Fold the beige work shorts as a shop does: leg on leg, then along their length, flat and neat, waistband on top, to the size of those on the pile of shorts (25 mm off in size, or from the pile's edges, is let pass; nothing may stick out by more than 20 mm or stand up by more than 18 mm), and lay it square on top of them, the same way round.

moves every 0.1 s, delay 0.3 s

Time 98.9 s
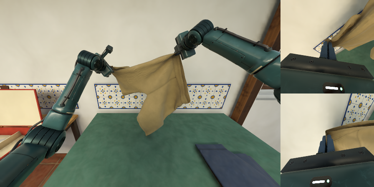C522 R553499402499531595538588472003e591518296 L456518399507526596563574476002e425563306 E500522

R499500501 L498501501 B521531499
B523532499
B522531499
B520529499
B516523500
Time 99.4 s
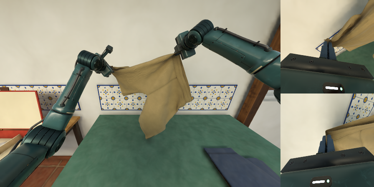C522 R553499402499531595538588472003e591518296 L456518399507526596563574476002e425563306 E500522

B511516500
B505508500
hold
hold
hold
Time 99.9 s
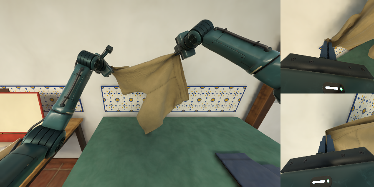C522 R553499402500531595538588472003e592518296 L456518399507526596563574475002e425563306 E500522

hold
hold
hold
hold
hold
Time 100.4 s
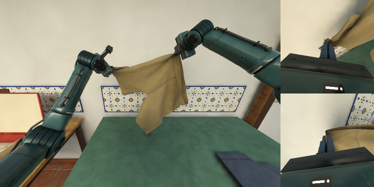C522 R553499402499531595538588472003e591518296 L456518399507526596563574476002e425563306 E500522

hold
hold
hold
hold
hold
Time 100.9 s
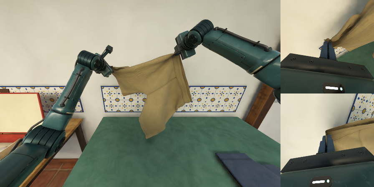C522 R553499402499531595538588472003e591518296 L456518399507526596563574476002e425563306 E500522

hold
hold
hold
hold
hold
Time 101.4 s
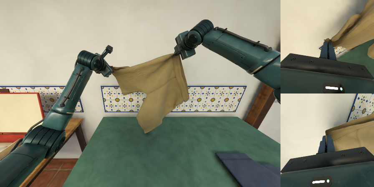C522 R553499402499531595538588472003e591518296 L456518399507526596563574476002e425563306 E500522

hold
hold
hold
hold
hold
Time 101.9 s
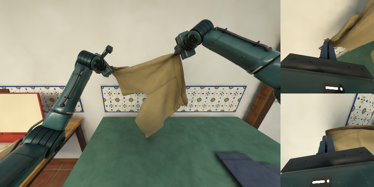C522 R553499402499531595538588472003e591518296 L456518399507526596563574476002e425563306 E500522

hold
hold
hold
hold
hold
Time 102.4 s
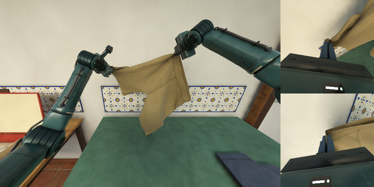C522 R553499402499531595538588472003e591518296 L456518399507526596563574476002e425563306 E500522

hold
hold
hold
hold
hold
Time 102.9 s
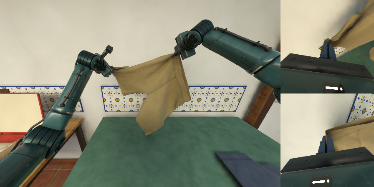C522 R553499402499531595538588472003e591518296 L456518399507526596563574476002e425563306 E500522

hold
hold
hold
hold
hold
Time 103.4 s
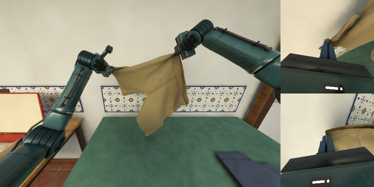C522 R553499402499531595538588472003e591518296 L456518399507526596563574476002e425563306 E500522

hold
hold
hold
hold
hold
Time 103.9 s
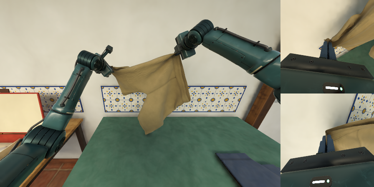C522 R553499402499531595538588472003e591518296 L456518399507526596563574476002e425563306 E500522

hold
hold
hold
hold
hold
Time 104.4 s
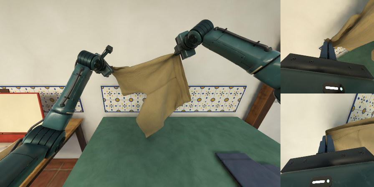C522 R553499402499531595538588472003e591518296 L456518399507526596563574476002e425563306 E500522

hold
hold
hold
hold
hold
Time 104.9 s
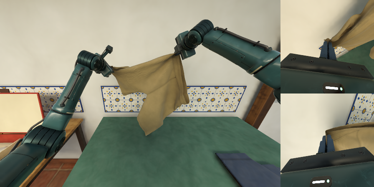C522 R553499402499531595538588472003e591518296 L456518399507526596563574476002e425563306 E500522

hold
hold
hold
hold
hold
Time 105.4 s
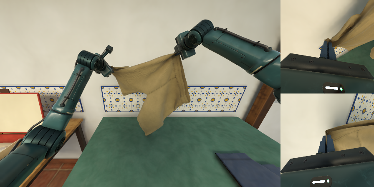C522 R553499402499531595538588472003e591518296 L456518399507526596563574476002e425563306 E500522

hold
hold
R500499503501500500500 L500499503501500500500
R500499507502500500500 L499499507
R499498513502500500500 L499498512502500500500
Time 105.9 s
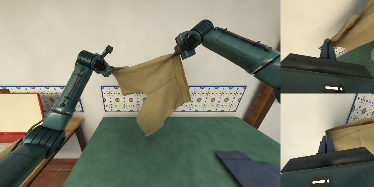C522 R553499402499531595538588472003e591518296 L456518399507526596563574476002e425563306 E500522

R498497517503500500500 L499497516502500500500
R498496518504500500500 L498497518503500500500
R499496518504500500500 L498498518503500500500
R500496518504500500500 L498498517503500500500
R499496518504500500500 L498497517503500500500
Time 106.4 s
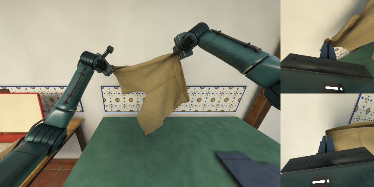C522 R552498409499527596538589475003e586519299 L455517406507523597563575478002e427560307 E500522

R499496518504500501500 L498497517
R499497517504500501500 L498498517502499500500
R500498513 L499497513502499499500
R500498508502501499500 L500499508502500500500
R500497503 L499498503
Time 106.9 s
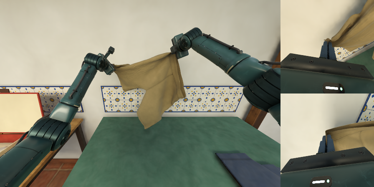C522 R552497420499521598537591481003e576519302 L455516416507518598563575481002e431556308 E500522

R500498501501500500500
hold
hold
R500499499
hold
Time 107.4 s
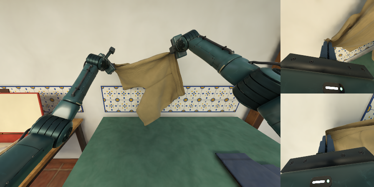C522 R552496421499520598537591482003e572519303 L455516418507517598563576482002e432555309 E500522

L500501499
R500502496499500500500 L500503495499500500500
R500506491498500500500 L500507490498500501500
R501512484497500499500 L500511484496500502500e491510498
R501516478495499499500 L500516480494500502500e489512497
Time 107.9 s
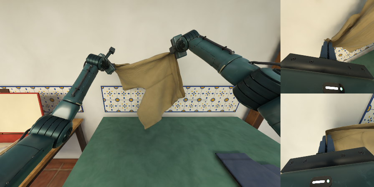C522 R552497421499520598537591482003e573519303 L455516417507518598563576482002e431556308 E500522

R501518476494499500500 L501517477493501503500e488514495
R500518476494500500500 L501518476493501503500e489514495
R499519476494500500500 L500517477494500503500
R500518476494499500500e522502490 L500517477494501503500
R501518476494499501500 L501517477493501503500
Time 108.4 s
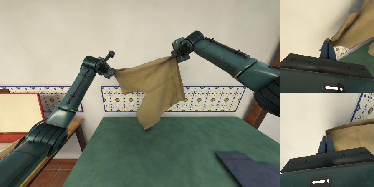C522 R552506409499530596538588473003e587522299 L455525405507529596559576473002e426563306 E500522

R500517476494500501500 L500516476493501502500
R500517475494500502500 L500515476494502502500
R500516475494500502500 L500515476495502502500
R500515475494500503500 L501515476495502503500
R500515475494500503500 L501515475495502503500e489509493
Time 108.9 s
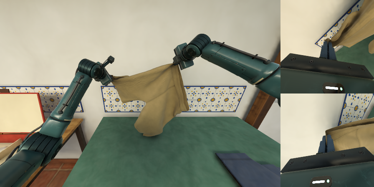C522 R552515397498539592537586465003e598524294 L455533394508538592555576464002e421569303 E500522

R500515475495500503500 L500514475495503502500
R499515474495500504500 L500514475494503502500
R500515474494500504500 L501514475494503502500
R500515475494500504500 L501514475495503502500
R500516475495500504500 L501514475495503502500
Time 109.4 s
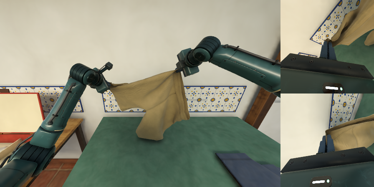C522 R552523384496547588531584456003e606527290 L455541381510547588549574455002e416575300 E500522

R500516475495500504500e512503489 L500514476495503503500
R500515474494500503500e512501488 L501514476495503503500e491506493
R500515474494500503500 L501515475494503502500e491505493
R500516474494501504500 L500515475494504502500
R500516475494501504500 L500515475494505502500
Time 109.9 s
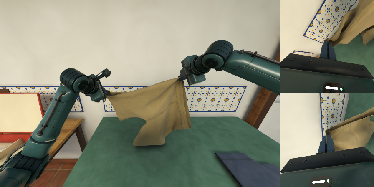C522 R552532370492555583526582448003e613530284 L456548368512555583543572446002e412580296 E500522

R500516475494500503500 L501516476494505503500
R499516475493500503500 L501515476493505503500
R500517475493500503500 L501515476493505503500
R500517475494500503500 L500515476494505502500
R500517475494500503500 L500516476494506502500e487502490
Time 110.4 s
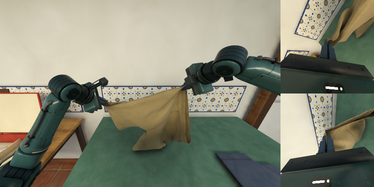C522 R552540357490563577520577439003e618532279 L456557355516564575535567435002e409584292 E500522

R500516475493500503500 L500515476493506503500e480496490
R500516474493500503500 L501516475493505503500e479493490
R500517475493500503500 L501516475493505503500e480493489
R500517475493500503500 L501515475493506502500e480493488
R499516476494500503500 L500514476493506502500e480493488
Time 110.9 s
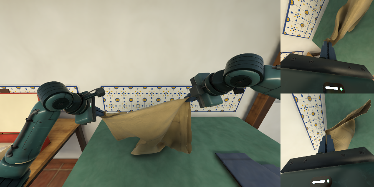C522 R552550342486572568516570430003e623535273 L456566340520574565524560424002e402584287 E500522

R500512481496500503500 L500511482495504502500e485493491
R500507488497500502500 L500507489497502501500e490494494
R500503495 L500503495e495497497
Le498499499
hold
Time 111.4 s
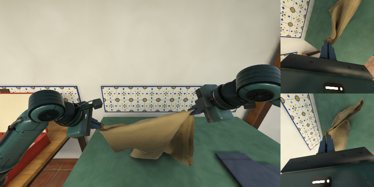C522 R552557333483576563513565425003e626538268 L456572332522579557517554418002e393581282 E500522

L500500500500501501500
hold
L500500500500500500500
hold
R500499499
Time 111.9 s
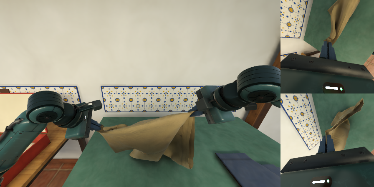C522 R552557333483576562513564425003e626538267 L456572331522580556516554417002e393580281 E500522

E500503
E500521
E500550
E500579
E500592
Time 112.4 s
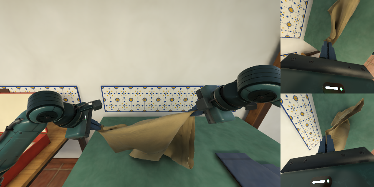C523 R552556332483576562513564425003e626537268 L456572331522580556516554417002e393580281 E500523

E500582
E500554
hold
hold
hold
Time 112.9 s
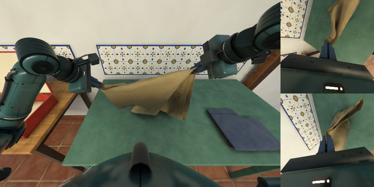C546 R552548335483576562512564424003e626529270 L457563334522580556516554417002e393571285 E500546

hold
hold
hold
hold
hold
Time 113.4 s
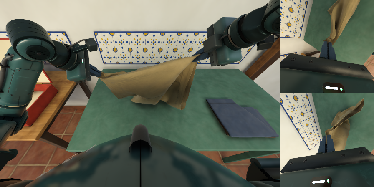C548 R552547336483576562512564424003e626528270 L457562335522580556516554417002e393571285 E500548

hold
hold
hold
R504500501500500499500 L503500501e500497502
R509501502 L507500502500501501500e500492505
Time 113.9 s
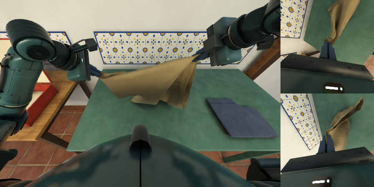C548 R552547336483576562512564424003e626528270 L457562335522580556516554417002e393571285 E500548

R515502503499501498500 L512500503500502501500e501491507
R519503504499501498500 L516501503500502501500e506494510
R520503505500501497500 L517501504499502501500
R520503505500501497500 L518501504499502501500
R520502504500502497500 L517501504500503501500
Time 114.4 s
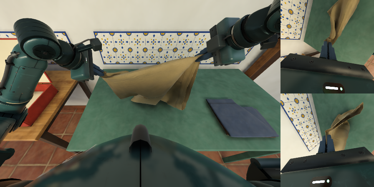C548 R558548337486577562513563424003e628529268 L461562336523580556514554417002e394568288 E500548

R521502504500502497500 L517501504
R521502505500501497500 L518500504500502500500
R521503505499501497500 L518500504500502501500
R521503505499501497500 L517501504500503501500
R521503504500502497500 L517501504500503501500
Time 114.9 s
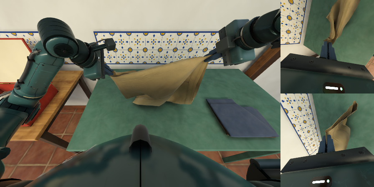C548 R569549340491578562515563424003e630531262 L471563338524580554510554416002e402567295 E500548

R520503504500501497500 L518500504500502501500
R521502504500501497500 L518500504500502501500
R521502505500501497500 L517501504500502501500
R520502505500502497500 L516501504500502501500
R515502504 L513501503500502501500
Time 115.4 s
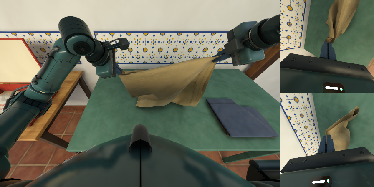C548 R580551342497579561517561423003e632532258 L481563341525581553505554416002e409567300 E500548

R510501502 L508500502
R504500500500500499500 L503500501
L500500500
hold
hold
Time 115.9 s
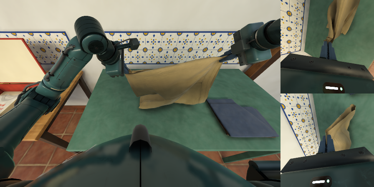C548 R586552344500579561518560422003e632533256 L486563342525581552503554416002e414566302 E500548

hold
hold
hold
hold
hold
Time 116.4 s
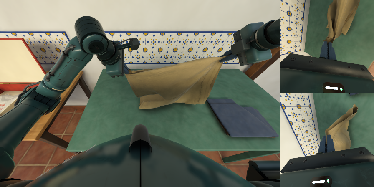C548 R586552343500579561518560422003e632533256 L486564342525581552503554416002e414566302 E500548

hold
hold
hold
hold
hold
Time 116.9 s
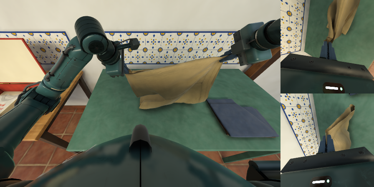C548 R586552343500579561518560422003e632533256 L486564342525581552503554416002e414566302 E500548

hold
hold
hold
hold
hold
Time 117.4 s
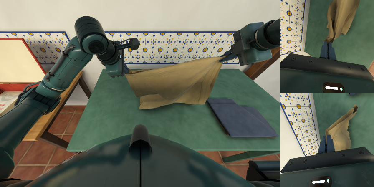C548 R586552343500579561518560422003e632533256 L486564342525581552503554416002e414566302 E500548

hold
hold
hold
hold
hold
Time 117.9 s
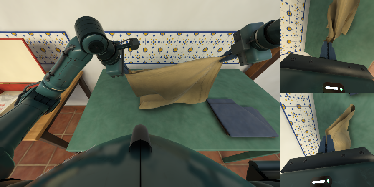C548 R586552343500579561518560422003e632533256 L486564342525581552503554416002e414566302 E500548

hold
hold
hold
hold
hold
